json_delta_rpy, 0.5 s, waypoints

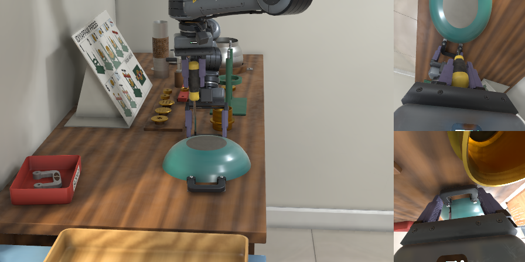R 72 -101 23, 26 42 -87, -86 52 0, 85. L 116 -91 178, -1 1 -100, 90 -43 -1, 30. Base. Camera 910 1319 643, -46 -81 -35, -87 50 -1

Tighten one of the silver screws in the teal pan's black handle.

{"right": {"position": {"x": -0.1, "y": 0.0, "z": -1.0}, "rotation": {"roll": 0.0, "pitch": 0.1, "yaw": 0.0}, "grip": 0.80}, "left": {"position": {"x": 0.0, "y": -0.3, "z": 0.3}, "rotation": {"roll": -0.2, "pitch": -0.5, "yaw": 62.8}, "grip": 0.00}, "base": {"forward": 0.2, "left": 0.2, "turn_left": 0.0}}
